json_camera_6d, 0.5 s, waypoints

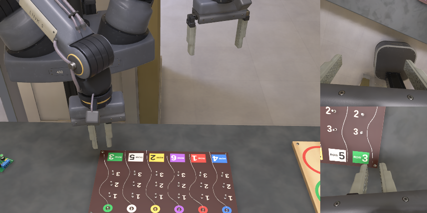R -131 79 846, 0 78 63, -98 11 -14, 20. L 130 -144 889, 0 77 63, -96 17 -22, 110. Camera 652, 0 -77 -63
{"right": {"position": [-0.131, 0.079, 0.846], "rotation": [0.174, 0.622, -0.763, -0.985, 0.108, -0.136], "gripper": 0.020}, "left": {"position": [0.130, -0.144, 0.889], "rotation": [0.279, 0.609, -0.742, -0.960, 0.174, -0.219], "gripper": 0.110}}

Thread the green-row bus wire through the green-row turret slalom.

{"right": {"position": [-0.130, 0.095, 0.860], "rotation": [0.138, 0.627, -0.766, -0.990, 0.084, -0.110], "gripper": 0.020}, "left": {"position": [0.130, -0.144, 0.889], "rotation": [0.280, 0.608, -0.743, -0.960, 0.175, -0.218], "gripper": 0.110}}
